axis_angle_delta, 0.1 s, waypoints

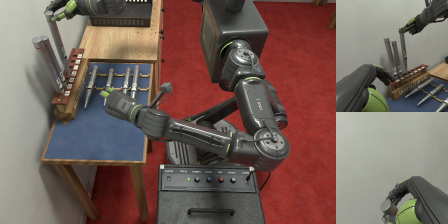R 657 3 1198, 84 45 -30, 47 -88 0, 21, tips 15 28 124, 23 64 125, 6 64 125, -10 43 56, -22 42 51. L 442 275 1050, 14 -63 -76, -82 36 -45, 69, tips 15 -5 124, 24 -88 126, 6 -89 125, -10 -40 66, -21 -39 60. Base. Camera 356 858 1717, -8 -61 -79, -99 11 1

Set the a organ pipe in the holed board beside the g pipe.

right position: 2.0 0.2 -0.5; rotation: 0.74 -0.61 -0.27 0.5; gripper: 0.7; thumb: 0.2 2.1 -0.7; index: -0.1 -1.1 -0.3; middle: 0.0 -1.1 -0.4; ring: 0.0 0.0 0.0; little: 0.1 -0.2 0.1
left position: 0.0 0.1 -0.1; rotation: 0.79 0.10 0.60 0.7; gripper: 6.9; thumb: 0.0 0.0 0.0; middle: 0.0 0.0 0.0; ring: 0.0 0.0 0.0; little: 0.0 0.0 0.0
base: 0.0 0.0 0.0
